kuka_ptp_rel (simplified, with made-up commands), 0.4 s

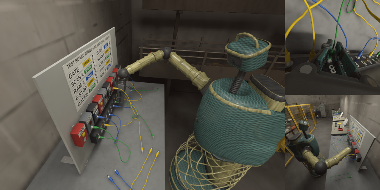R joints 117 45 60 97 -55 -59 41, 798 -159 100, 7 42 -91, 2 91 42, 12. Torso joints 486. Base. Camera 539 746 831, 6 -81 -58, -100 -10 2

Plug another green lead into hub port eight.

PTP_REL {A1 0.23, A2 0.19, A3 -0.17, A4 0.51, A5 -0.11, A6 0.19, A7 0.25}
GRIP(6.8)
